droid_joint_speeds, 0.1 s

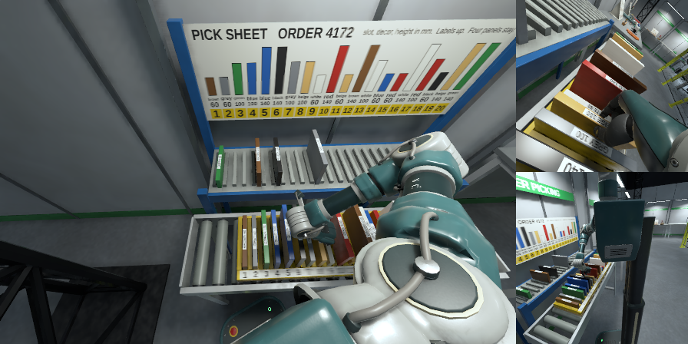R joints 62 65 -124 120 -137 89 11, 246 -349 873, 6 -4 -100, -39 -92 1, 5, tips 15 34 124, 15 64 126, 6 45 62, -10 43 56, -22 42 51. Torso joints 864. Base. Head -26 52. Camera 119 -38 1579, 55 -27 -79, -44 -90 0

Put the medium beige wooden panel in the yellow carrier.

[0.00, 0.00, 0.00, 0.00, 0.00, 0.00, 0.00, 0.94, -0.002, -0.017, 0.002, -0.001, 0.014, 0.000, 0.000, 0.000, 0.000, 0.000, 0.000, 0.000, 0.000, 0.000, 0.000, 0.000, 0.000, 0.000, 0.00, 0.00, 0.00]
